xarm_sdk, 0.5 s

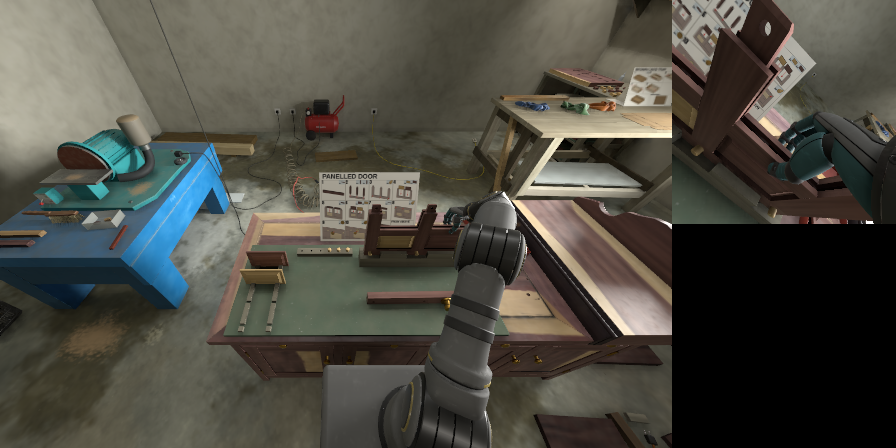R 595 -238 213, -2 6 -100, 100 0 -2, 19, tips 10 24 105, 19 56 105, 3 56 103. Base. Head 0 45. Camera 22 158 806, 71 0 -71, 0 -100 0
arm.set_servo_cartesian([594.6, -238.3, 212.6, -178.8, -3.6, 90.2])
arm.set_gripper_position(202)
arm.move_thumb(10.4, 23.9, 104.6)
arm.move_index(18.7, 55.6, 104.6)
arm.move_middle(2.8, 55.6, 103.0)
base.move(0.0, 0.0, 0.0)
head.move(0.1, 45.0)

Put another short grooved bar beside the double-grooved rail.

arm.set_servo_cartesian([593.7, -238.1, 217.1, -178.9, -3.6, 90.1])
arm.set_gripper_position(251)
arm.move_thumb(10.4, 22.2, 104.6)
arm.move_index(18.9, 58.5, 104.7)
arm.move_middle(2.7, 58.5, 103.2)
